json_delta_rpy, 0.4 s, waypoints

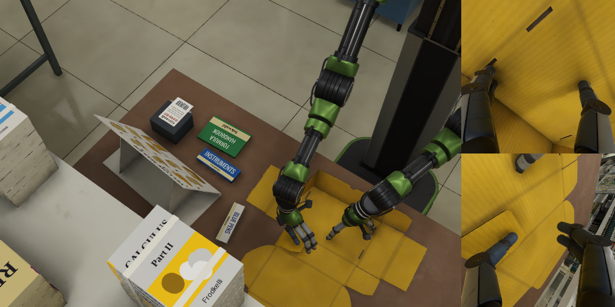R 675 -20 57, 22 67 -71, 17 69 70, 63, tips 0 -42 146, 12 38 147, -12 38 147. L 525 73 16, -1 0 -100, 79 -61 -1, 126, tips 0 75 145, 12 -74 147, -12 -74 147. Base. Camera 1323 249 1730, -40 -34 -85, -61 79 -3

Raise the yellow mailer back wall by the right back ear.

{"right": {"position": {"x": -2.1, "y": 1.8, "z": -11.6}, "rotation": {"roll": 0.1, "pitch": -0.9, "yaw": -0.4}, "grip": 0.51, "thumb": {"thumb_x": 0.0, "thumb_y": -0.6, "thumb_z": 0.7}, "index": {"index_x": 0.0, "index_y": 0.5, "index_z": 0.0}, "middle": {"middle_x": 0.0, "middle_y": 0.5, "middle_z": 0.0}}, "left": {"position": {"x": -3.3, "y": 0.4, "z": -17.3}, "rotation": {"roll": -0.5, "pitch": -0.1, "yaw": 0.0}, "grip": 0.93, "thumb": {"thumb_x": 0.0, "thumb_y": -6.7, "thumb_z": 2.9}, "index": {"index_x": 0.0, "index_y": 17.6, "index_z": 5.6}, "middle": {"middle_x": 0.0, "middle_y": 17.9, "middle_z": 4.8}}, "base": {"forward": 0.0, "left": -0.1, "turn_left": 0.0}}
